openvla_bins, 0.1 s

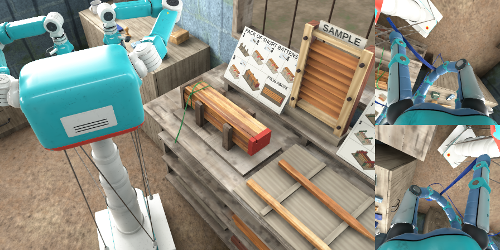R -333 -327 1591, 6 70 71, -95 26 -17, 0, tips 0 -4 111, 87 0 116, 0 7 111, -79 0 120. L -542 -276 1555, 7 70 71, -95 25 -16, 0, tips 0 6 110, 82 0 119, 0 -5 109, -82 0 119. Base. Camera 2093, -6 -70 -71

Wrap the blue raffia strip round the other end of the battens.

128 128 128 128 128 128 1 128 128 128 128 128 128 128 128 128 128 128 128 128 128 128 128 128 128 0 128 128 128 128 128 128 128 128 128 128 128 128 110 128 128
